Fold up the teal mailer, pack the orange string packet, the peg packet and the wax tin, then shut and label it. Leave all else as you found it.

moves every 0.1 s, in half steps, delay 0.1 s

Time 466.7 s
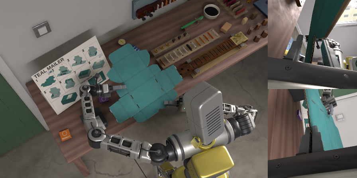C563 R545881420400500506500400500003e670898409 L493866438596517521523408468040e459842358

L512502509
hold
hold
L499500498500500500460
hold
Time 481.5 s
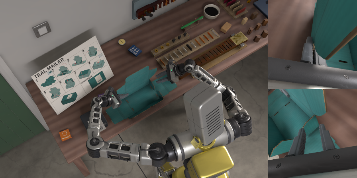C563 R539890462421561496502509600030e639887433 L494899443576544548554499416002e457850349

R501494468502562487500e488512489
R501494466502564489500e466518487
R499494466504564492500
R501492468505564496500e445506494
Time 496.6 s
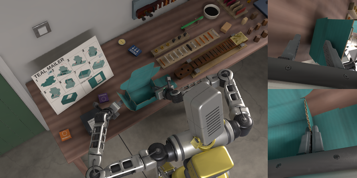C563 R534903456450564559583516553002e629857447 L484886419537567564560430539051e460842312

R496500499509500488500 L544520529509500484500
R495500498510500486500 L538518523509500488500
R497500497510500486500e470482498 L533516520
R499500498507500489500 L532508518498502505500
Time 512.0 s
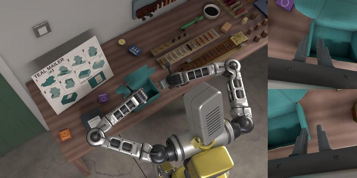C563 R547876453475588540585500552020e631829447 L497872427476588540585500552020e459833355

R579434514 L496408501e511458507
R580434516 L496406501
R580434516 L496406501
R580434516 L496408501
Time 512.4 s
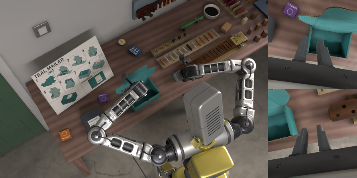C563 R562863455475588540585500552020e648824445 L496854427476588540585500552020e461825357

R580434516 L496416501e518458509
R578434517 L498446501e511470502
R577434515 Le504488501
R577434515
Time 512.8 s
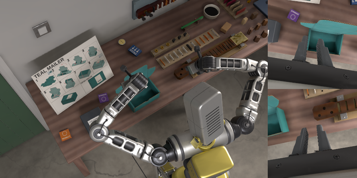C563 R579849459475588540585500552020e663822440 L496836427476588540585500552020e464817358

R573438515
R546462509
R517488505
R501500502
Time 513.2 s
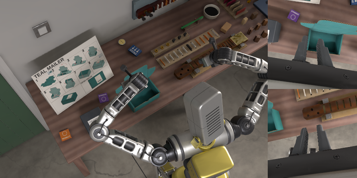C563 R594836462475588540585500552020e672820435 L496835427476588540585500552020e464817358

hold
B501500500
B508500497
B522500491
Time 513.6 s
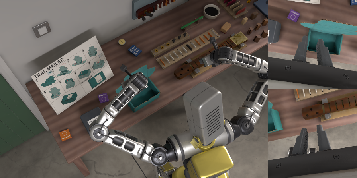C563 R595835462476588540585500552020e672820435 L496835428476588540585500552020e464817359

B538499485
B551499480
B557499478
L501500502 B557499478
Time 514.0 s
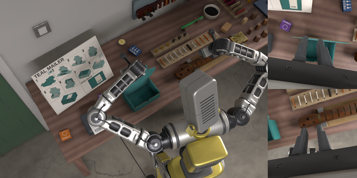C563 R596835478478588541588500548020e671820445 L495835448478588541588500548020e460817377

B552499480
B543499483
B529500488
B513500495
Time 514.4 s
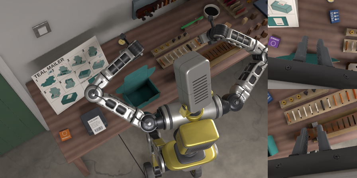C563 R597836497480589542590500543020e670820461 L494835474480589542590500543020e456817406

B501500504
B496500515
B495500526
R498500501 B494500537
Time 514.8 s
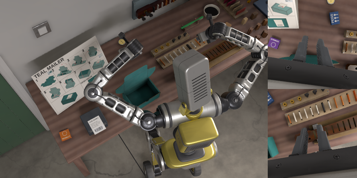C563 R595835498479588542590500544020e669820464 L493835473479588542590500544020e455817408

L497500499 B493500547
R497498499 B492499555
B491499563
L500500500 B490499570
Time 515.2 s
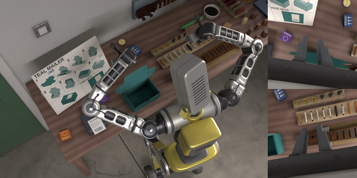C563 R577835497473588538582500557020e658820473 L481835456473588538582500557020e453817388

L499500498500498500500 B489499575
B489499579
R500500500 B489499581
B488499581
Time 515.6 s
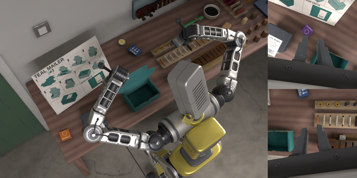C563 R553835490465588531567500574020e638820484 L468835428465588531566500575020e456817357

B488499579
B489500576
B490500571
B490499565
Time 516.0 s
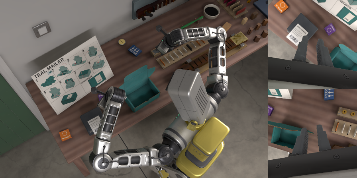C563 R530835477459588522548500588020e614820491 L462835397459588522548500588020e467817325

B491499557
B493500549
B495500539
B496500529
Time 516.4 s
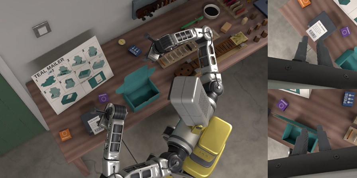C563 R518835466456588516535500594020e595820492 L462835377456588516534500594020e479817303

R503500501 L501500504 B497500518
R503500503 L501500504500502500500
hold
hold
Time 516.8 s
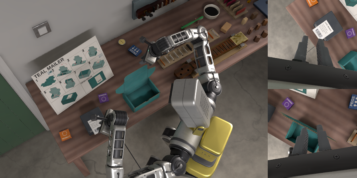C563 R514835461455588514529500596020e589820492 L463835369455588514529500596020e485817297

hold
hold
R493520534519468493507
R485538571537434485515
R484552588544420480500
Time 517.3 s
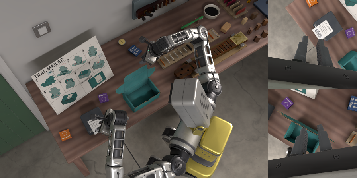C563 R513836464456588514521495598027e590821493 L462835370455588514529500596020e484817297

R488554585544418480507
R492560579544418480500
R495564576541418479507
R496568572541418477500
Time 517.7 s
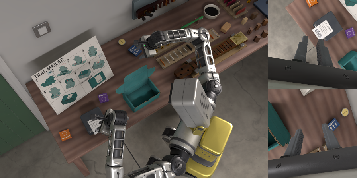C563 R510848482459590518462466586042e594829495 L462835370455588514529500596020e484817297

R495570570541416477508e518518504
R497570569541416477500
R497570569541416477507
R497572569538416476500
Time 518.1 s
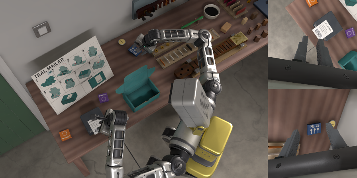C563 R509863497463591521417458536057e598834496 L462835370455588514529500596020e484817297

R494572568538416474507
R494572568538418474500
R494572568537416472508
R494570568535416473500
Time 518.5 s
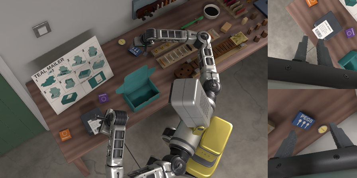C563 R508878512466591524408474471071e598839497 L462835370455588514529500596020e484817297

R493572564531422474500
R491576546521450482500
R489576523
R491550505
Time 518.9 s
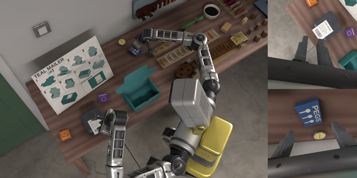C563 R507894524470592527433499426079e595843496 L462835370455588514529500596020e484817297

R498518501
hold
hold
R497512499500500500496
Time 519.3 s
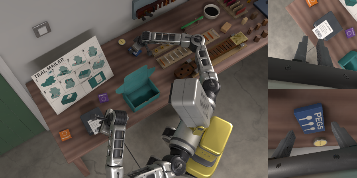C563 R506900525470591527434500425079e593845496 L462835370455588514529500596020e484817297

R497524499500502500492
R499532498
R500530500
R500520500
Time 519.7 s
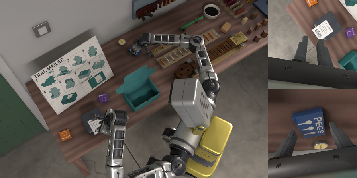C563 R506904525470591527433500426071e593847496 L462835370455588514529500596020e484817297

R500508500
hold
R500500500500500500492
hold
